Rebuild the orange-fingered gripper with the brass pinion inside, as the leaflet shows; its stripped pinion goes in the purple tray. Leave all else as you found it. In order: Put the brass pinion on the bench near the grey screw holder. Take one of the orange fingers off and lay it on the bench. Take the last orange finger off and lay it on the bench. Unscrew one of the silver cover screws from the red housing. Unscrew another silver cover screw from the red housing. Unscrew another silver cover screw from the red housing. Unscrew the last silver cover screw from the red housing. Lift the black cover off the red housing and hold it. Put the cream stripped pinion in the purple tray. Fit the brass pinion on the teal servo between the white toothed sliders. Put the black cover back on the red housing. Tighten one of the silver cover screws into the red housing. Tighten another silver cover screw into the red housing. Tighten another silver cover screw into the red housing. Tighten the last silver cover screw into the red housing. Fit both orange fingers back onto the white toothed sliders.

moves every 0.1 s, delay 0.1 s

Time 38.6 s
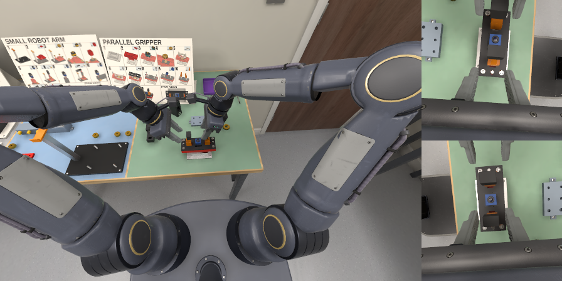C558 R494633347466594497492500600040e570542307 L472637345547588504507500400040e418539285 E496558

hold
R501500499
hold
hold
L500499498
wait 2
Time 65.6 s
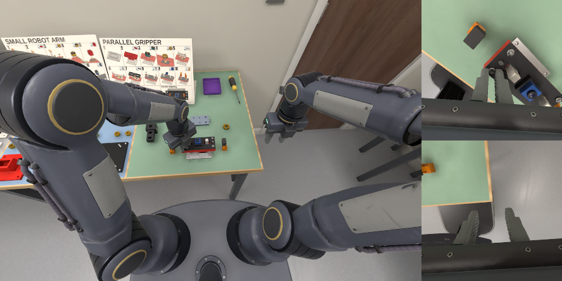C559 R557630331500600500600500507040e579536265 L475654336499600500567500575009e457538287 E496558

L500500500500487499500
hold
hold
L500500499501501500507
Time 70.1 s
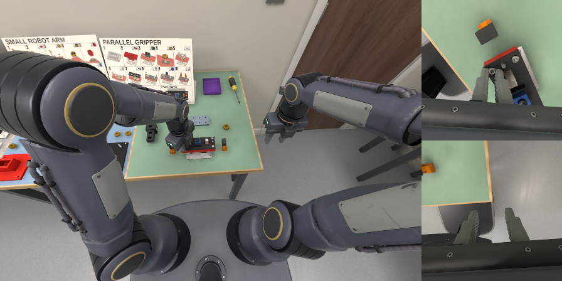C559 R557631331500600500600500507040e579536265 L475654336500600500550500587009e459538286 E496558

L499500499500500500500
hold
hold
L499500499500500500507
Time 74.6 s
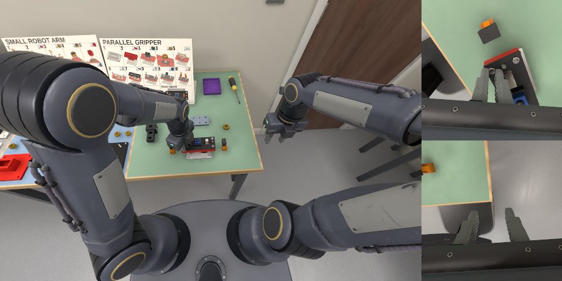C559 R557631331500600500600500507040e579536265 L475654337500600500542500591009e459538286 E496558

hold
L499499500501500500507
hold
hold
hold
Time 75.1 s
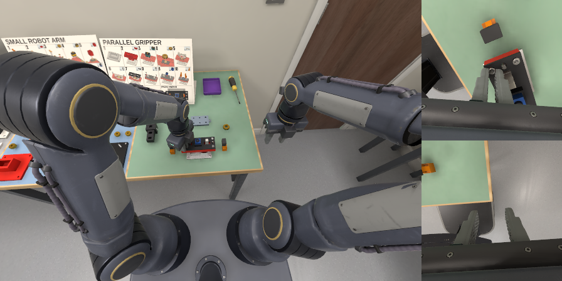C559 R557631331500600500600500507040e579536265 L475654337500600500540500592009e460538286 E496558

hold
hold
L500500498500504500500
L499500498500524500500
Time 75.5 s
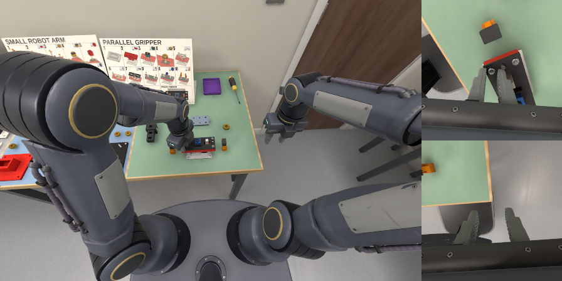C559 R557631331500600500600500507040e579536265 L475654337500600500541500591016e460538286 E496558

L498500497500546500500
L497500497500556500500
L497499498500558500500
L497499498500559500500
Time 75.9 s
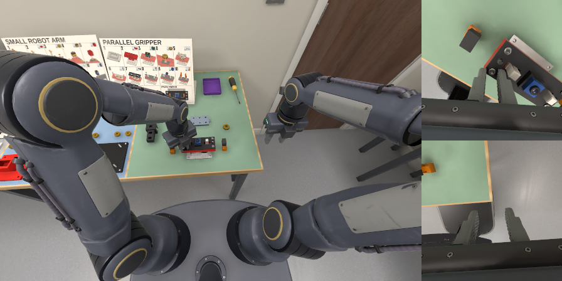C559 R557631331500600500600500507040e579536265 L474654336500600500588500547016e453538287 E496558

L497499499500558500500
L496499499500558500500
L496500500500558500500
L497500501500558500500
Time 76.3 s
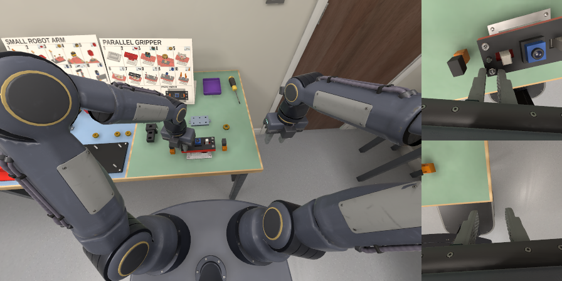C559 R557631331500600500600500507040e579536264 L473654336500600500593500463016e444539290 E496558

L498499501500554501500
L499499500500535501500
L499499499500513500500
L500500499
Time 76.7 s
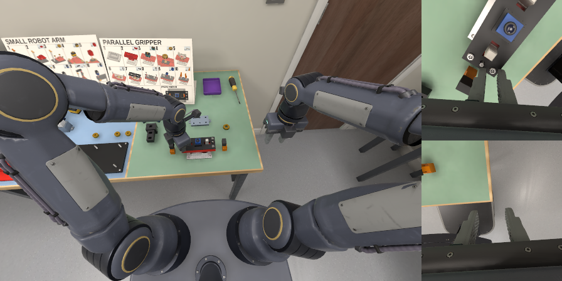C559 R557631331500600500600500507040e579536264 L472654336499600500554500416016e439541292 E496558

hold
hold
hold
L500499499500499500490
hold
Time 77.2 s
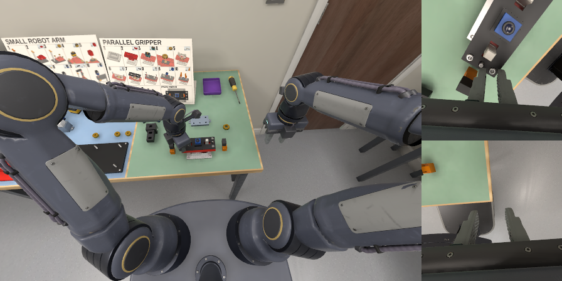C559 R557631331500600500600500507040e579536264 L472654336500600500553500415016e438541292 E496558

hold
hold
hold
hold
L500499499500487500500
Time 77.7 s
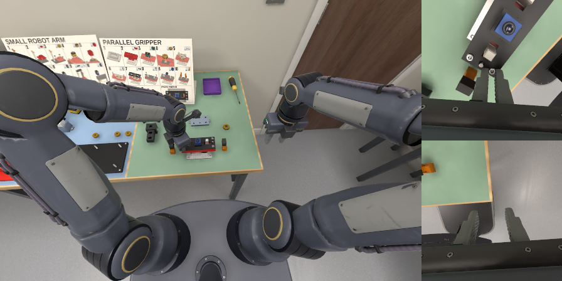C559 R557631331500600500600500507040e579536265 L472654336500600500553500415009e438541292 E496558

L501499498500464500500
L502499498500448500500
L502499498501442500500
L502499499501442500500
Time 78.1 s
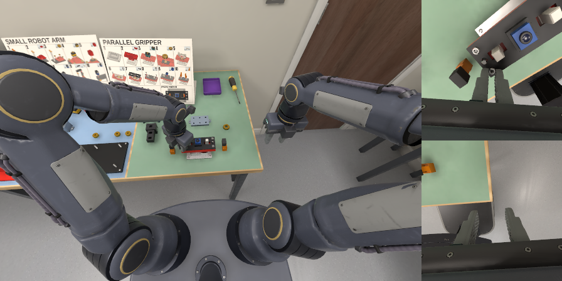C559 R557631331500600500600500507040e579536265 L473654336500600500585500447009e442540291 E496558

L502499500500442500500e521497494
L502499500500441500500
L502499501501441500500
L502499502501441500500
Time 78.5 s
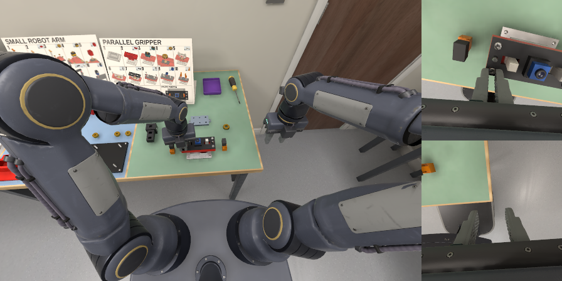C559 R557631331500600500600500507040e579536265 L474654336500600500595500530009e450538288 E496558

L502499502500441500500
L501499502500455500500
L500499501501477500500
hold
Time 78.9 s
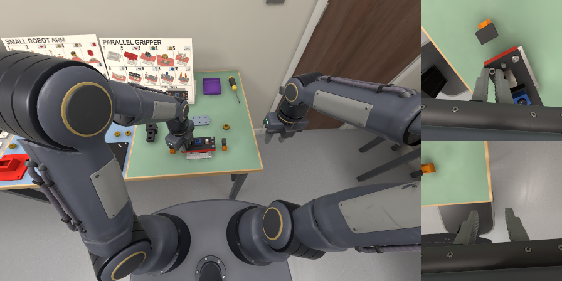C559 R557631331500600500600500507040e579536265 L475654337500600499545501589009e459538286 E496558

hold
L499499500500501500510
L499499500500501500507
hold
